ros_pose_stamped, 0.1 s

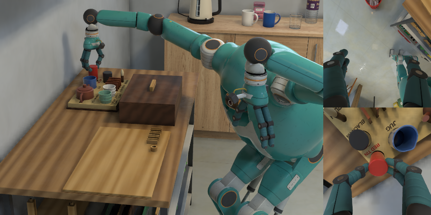R 462 -687 95, 1 1 -100, 94 34 1, 34, tips 0 -25 145, 12 26 146, -12 26 146. L 424 454 244, 0 0 -100, 0 -100 0, 126, tips 0 75 145, 12 -74 147, -12 -74 147. Base. Camera 1255 1493 876, -43 -81 -39, -88 47 0
right_pose: {position: {x: 0.4625, y: -0.6872, z: 0.0946}, orientation: {x: 0.576, y: 0.818, z: 0.006, w: 0.004}}
right_gripper: {position: 0.0336}
right_thumb: {thumb_x: 0.0000, thumb_y: -0.0246, thumb_z: 0.1446}
right_index: {index_x: 0.0115, index_y: 0.0259, index_z: 0.1462}
right_middle: {middle_x: -0.0115, middle_y: 0.0263, middle_z: 0.1463}
left_pose: {position: {x: 0.4239, y: 0.4544, z: 0.2435}, orientation: {x: 1.000, y: 0.000, z: 0.000, w: 0.001}}
left_gripper: {position: 0.1261}
left_thumb: {thumb_x: 0.0000, thumb_y: 0.0751, thumb_z: 0.1454}
left_index: {index_x: 0.0115, index_y: -0.0741, index_z: 0.1465}
left_middle: {middle_x: -0.0115, middle_y: -0.0741, middle_z: 0.1465}
base: {forward: 0.0000, left: 0.0000, turn_left: 0.000}

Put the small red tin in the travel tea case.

right_pose: {position: {x: 0.4633, y: -0.6878, z: 0.0931}, orientation: {x: 0.576, y: 0.818, z: 0.006, w: 0.004}}
right_gripper: {position: 0.0184}
right_thumb: {thumb_x: 0.0000, thumb_y: 0.0112, thumb_z: 0.1266}
right_index: {index_x: 0.0115, index_y: -0.0031, index_z: 0.1347}
right_middle: {middle_x: -0.0115, middle_y: -0.0030, middle_z: 0.1350}
left_pose: {position: {x: 0.4239, y: 0.4544, z: 0.2434}, orientation: {x: 1.000, y: 0.000, z: 0.000, w: 0.000}}
base: {forward: 0.0001, left: 0.0002, turn_left: 0.000}
